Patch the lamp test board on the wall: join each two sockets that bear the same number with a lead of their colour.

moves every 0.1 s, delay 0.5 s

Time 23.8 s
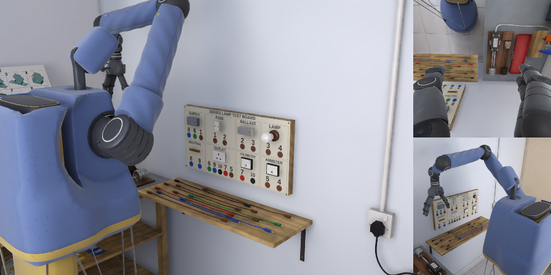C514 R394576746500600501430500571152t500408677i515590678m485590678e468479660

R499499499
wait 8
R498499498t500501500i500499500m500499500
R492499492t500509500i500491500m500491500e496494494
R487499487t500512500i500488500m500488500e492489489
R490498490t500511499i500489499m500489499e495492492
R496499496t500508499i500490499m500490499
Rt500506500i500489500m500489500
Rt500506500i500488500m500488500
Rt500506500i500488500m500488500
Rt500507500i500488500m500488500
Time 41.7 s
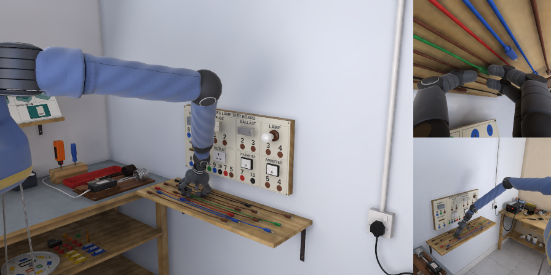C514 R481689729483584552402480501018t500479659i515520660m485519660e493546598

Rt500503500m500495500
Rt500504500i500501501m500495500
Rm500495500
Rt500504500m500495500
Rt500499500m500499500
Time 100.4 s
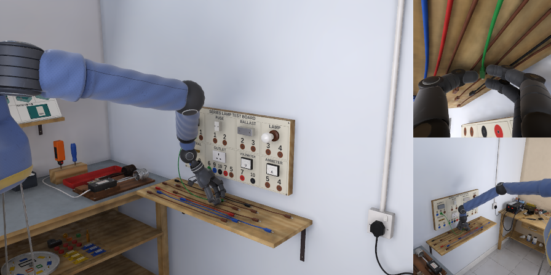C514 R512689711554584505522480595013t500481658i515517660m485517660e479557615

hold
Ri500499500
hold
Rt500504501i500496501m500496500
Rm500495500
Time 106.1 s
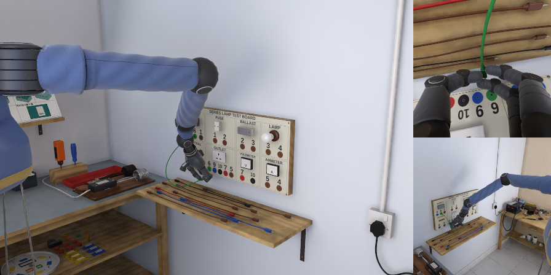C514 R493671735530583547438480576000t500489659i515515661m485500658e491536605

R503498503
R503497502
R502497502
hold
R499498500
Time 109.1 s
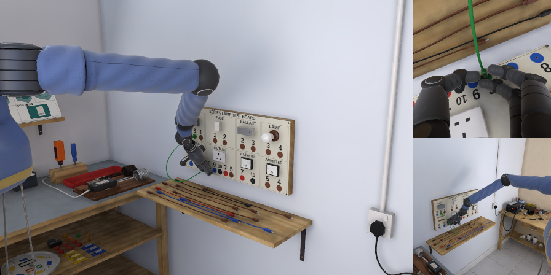C514 R497663741539574556453463581007t500483659i515520661m485506658e491539603

hold
R498498499
Rt500505500i500496500m500496500
R498498499500501500500i500495500m500495500
Rt500505500i500495500m500495500
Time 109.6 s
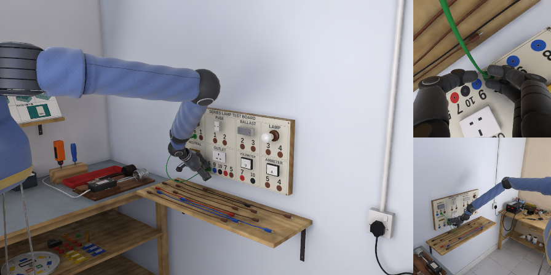C514 R497664741550560563466447578015t500480659i515519660m485517660e492546600

Rt500504500i500498500m500495500
Rt500504500i500500499m500495500
Rt500504500m500495500
Rt500502498i500496498m500498499
Rt500509493i500489495m500493496
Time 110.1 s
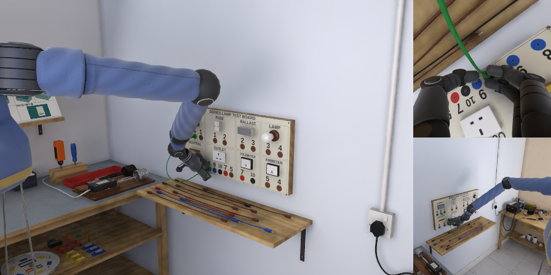C514 R497664741550560563466447578009t500484659i515516660m485515660e492546600

Rt500515488i500483491m500488492
R498498499t500513491i500486493m500491495
Rt500510494i500487494
R500497501t500506497i500490496m500499500
R502496503e496499507
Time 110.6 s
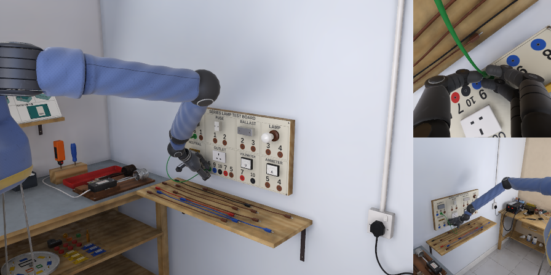C514 R497664741550560562466447578001t500489659i515515660m485508660e492547600

R504495505t500507496i500489495m500498499e496499507
R506496506t500510494i500488494m500496497
R508496507t500512493i500487494m500495497
R509496507t500514492i500485493m500494496
Rt500516489i500484492m500493495
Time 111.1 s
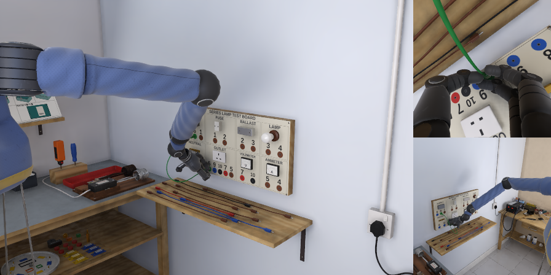C514 R497664741550560562467447578000t500491657i515513660m485502656e492547600

R508495504t500518488i500483491m500492494
Rm500492495
hold
hold
R502496501t500509495i500491497m500497498
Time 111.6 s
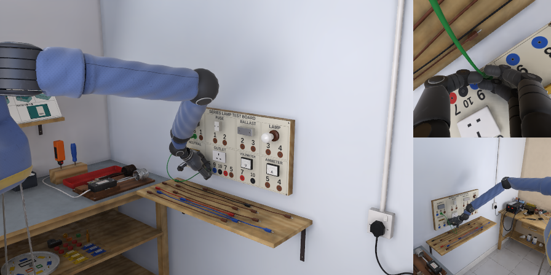C514 R498664743550560562466447578000t500490657i515512659m485501656e491546602

R498497499t500499500i500499500m500501500
R497497498t500498500i500501500m500502500
R498495497t500497500i500502500m500503500
R497490495t500497499i500503499m500504499
R494484492t500494501i500506499m500511501
R492479489i500507500m500513503e505490494
R492477487500501500500t500496502i500503501
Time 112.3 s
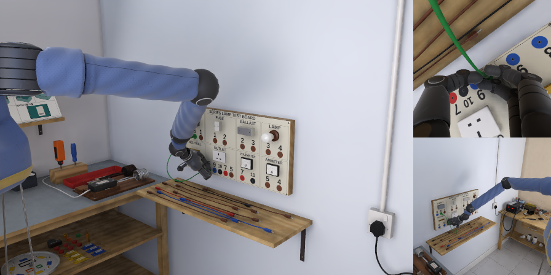C514 R498664743550560563466447578000t500490657i515513659m485501656e491546601

R496480479498507502500i500499501m500506503
R500487469495514504500t500498501m500503502
R508493465494517504500t500499500m500502501e500509498
R516499465494518504500e498508502
R519502466494518504500m500501500
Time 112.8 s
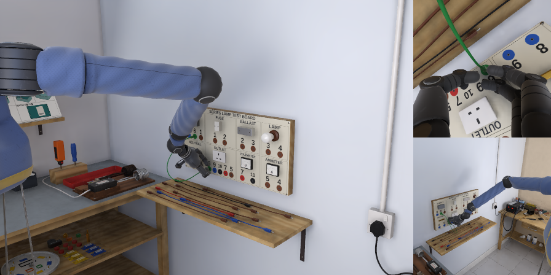C514 R496660740550560563466447578007t500484657i515518659m485509656e494543598

R520504466494518505500
R522506466494518505500
R523506467494518504500
R523508468493519504500e492507513
R523509470493519504500
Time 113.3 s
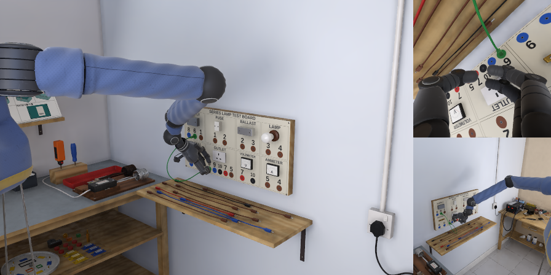C514 R498653725557566548485450585015t500481659i515519660m485517660e496543593

R523511470494518504500
R523514470494518505500e492505513
R521516473494518505500e488498522
R518517478494518505500e484495529
R513516486494518505500e477498538
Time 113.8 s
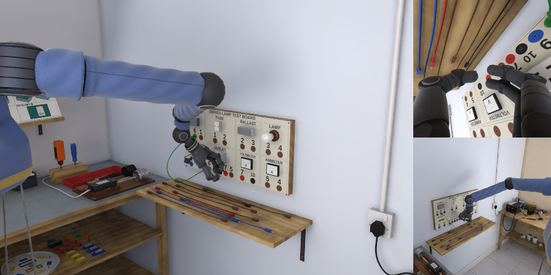C514 R512658705562576519522460589015t500481658i515518660m485518660e495548594

R507513494494516504500e473502539
R502505499497510502500e480503528
hold
R498498498500500500500
hold
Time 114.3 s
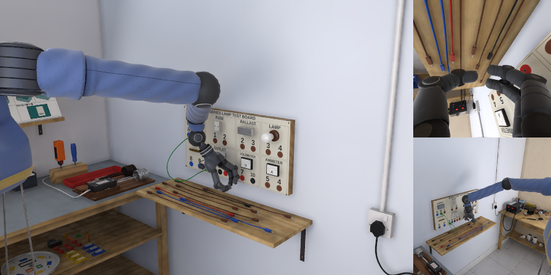C514 R524666691557582493551472582015t500481658i515518660m485518660e491547601

hold
hold
R498498501
R497498501
hold
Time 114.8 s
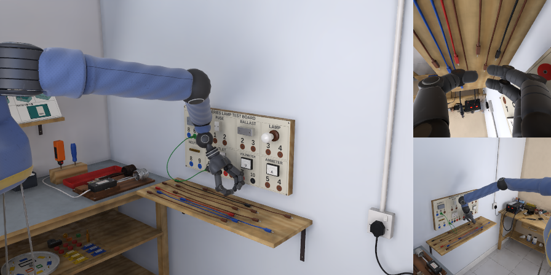C514 R527671688550584478566480572015t500481658i515518660m485518660e485547611

hold
R499498499
hold
R499505500
R498518501
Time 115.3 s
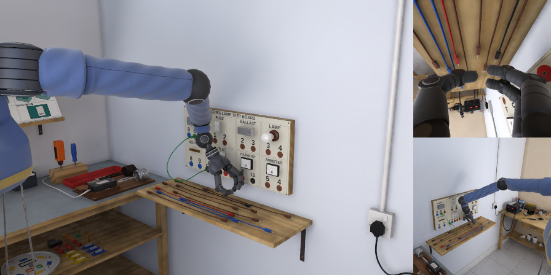C514 R527671689550584478566480572015t500481658i515518660m485518660e484547612

R498527501500499500500
R498529502
R497526501
R497518500
R499511499
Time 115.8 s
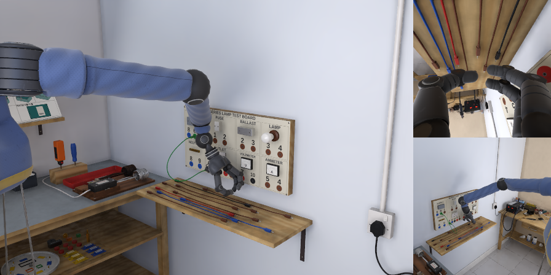C514 R527672689550584478566480572015t500481658i515518660m485518660e484548612

R498506499
R498503499
hold
hold
R499500498
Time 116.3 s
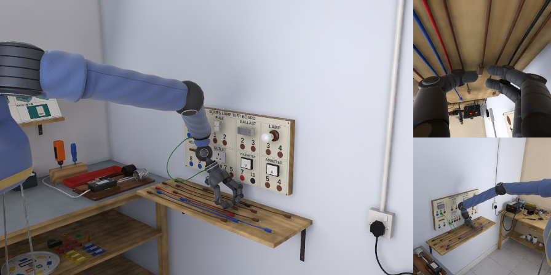C514 R527687690550584478566480573015t500481658i515518660m485518660e478558616

R500501498
Rt500499500
Ri500500501
hold
Ri500500502
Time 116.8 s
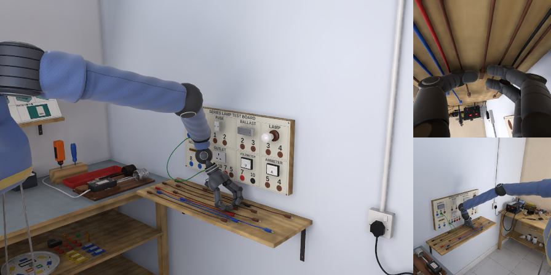C514 R527690690550584479566480573015t500481658i515518660m485518660e478559616

Rt500500501
R499499497
R500498497i500501502
R500498497
R500499497
R499500497
R499502498
hold
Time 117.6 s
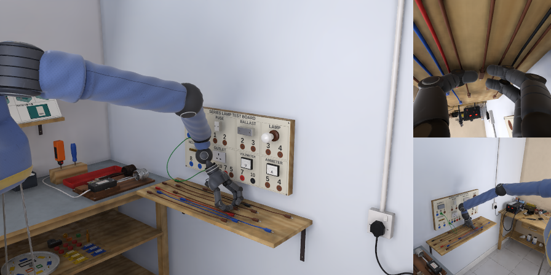C514 R527689690550584479566480573015t500480659i515518660m485518660e478559615

Rt500499500i500501502
hold
hold
Ri500502502
Rt500505500i500496501m500495500
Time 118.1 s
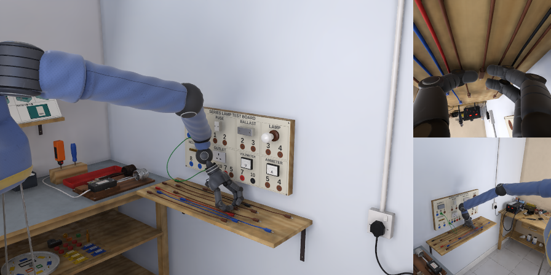C514 R527690689550584479566479573015t500480659i515518660m485518660e478559615

hold
Rt500505500m500495500
Rt500504500i500495500m500495500
Rt500503500m500495500
Rt500504500m500495500
Rt500504500i500495501m500495500
Rt500504500m500495500
Rt500499500i500500501m500495500
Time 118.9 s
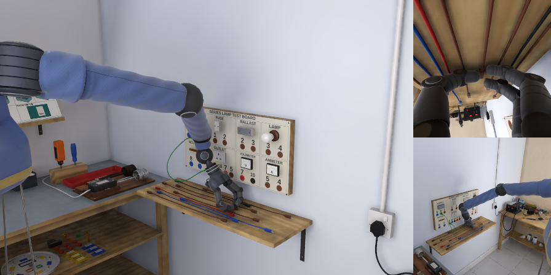C514 R527690690550584479566479572008t500485659i515517660m485513660e478559615

Rt500504497i500496499m500497498
R498499497t500509494i500492497m500494496
R498493497t500508496i500493498m500496497e497498504
R499485498t500507496i500492497e499493504
R499475499t500508495i500491496m500496498e502489502
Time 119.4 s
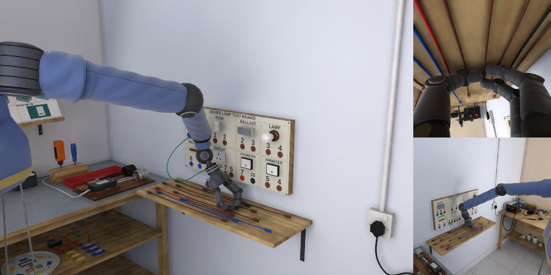C514 R527689690550584479566479572000t500489659i515516660m485506660e478559615

R499477499t500505497i500493497m500498499
R499487499
R498497498
hold
hold
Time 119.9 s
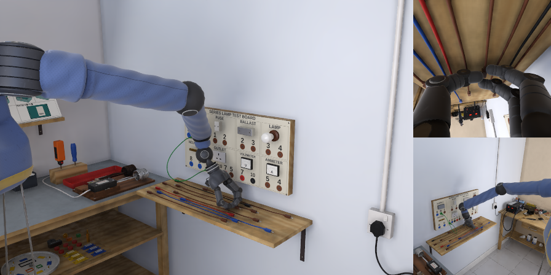C514 R527687689550584479566480573000t500491659i515517661m485503659e479557615

hold
hold
R499497498
hold
hold
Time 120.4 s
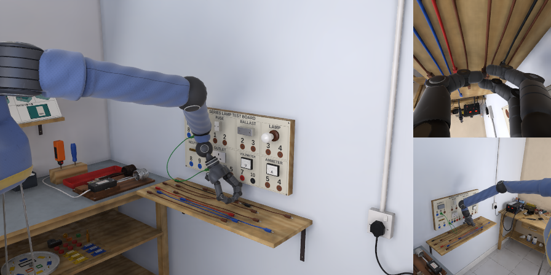C514 R527682689550584479566480573000t500491659i515517661m485503659e481553614

R499498499
hold
R498496500500499500500t500507495i500492496m500497498
R493488501500492499500t500508495i500491496m500496498
R487479501499485499500
R482474504499483500500t500509494i500490495m500496497
